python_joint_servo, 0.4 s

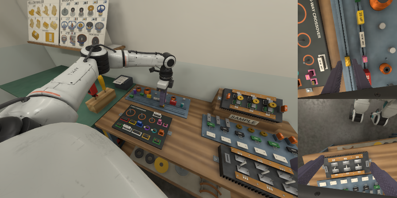R joints 125 47 -99 109 -62 98 -118, 392 -202 234, 0 0 -100, 0 100 0, 128. L joints 98 44 -105 77 98 -83 -42, 547 301 52, -1 0 -100, 96 28 -1, 29. Torso joints 351. Base. Head 41 40. Camera 134 56 471, 58 50 -64, 66 -75 0
right.servo_j([2.179, 0.823, -1.732, 1.904, -1.089, 1.709, -2.058])
right.gripper.move(0.128)
left.servo_j([1.719, 0.764, -1.831, 1.342, 1.717, -1.447, -0.730])
left.gripper.move(0.029)
torso.move(0.351)
base.move(0.000, 0.000, 0.000)
head.move(0.717, 0.697)

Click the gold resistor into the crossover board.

right.servo_j([2.180, 0.823, -1.732, 1.902, -1.088, 1.710, -2.059])
left.servo_j([1.715, 0.766, -1.837, 1.346, 1.710, -1.434, -0.726])
